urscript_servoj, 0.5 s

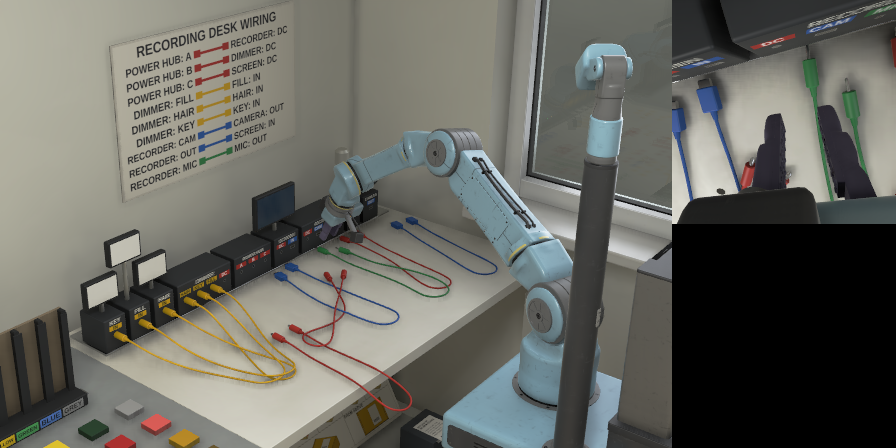R joints 21 56 13 67 -19 36 -14, 775 -171 74, 45 -3 -89, -6 -100 0, 24. Torso joints 522. Base. Camera -690 1628 1155, 57 -71 -41, -78 -63 1
servoj([0.3709, 0.9840, 0.2308, 1.1758, -0.3400, 0.6264, -0.2503])
rq_move(168)
set_torso([0.522])
set_base([0.000, 0.000, 0.0000])

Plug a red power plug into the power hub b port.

servoj([0.3700, 0.9845, 0.2302, 1.1756, -0.3402, 0.6266, -0.2497])
set_base([-0.002, -0.094, 0.0016])
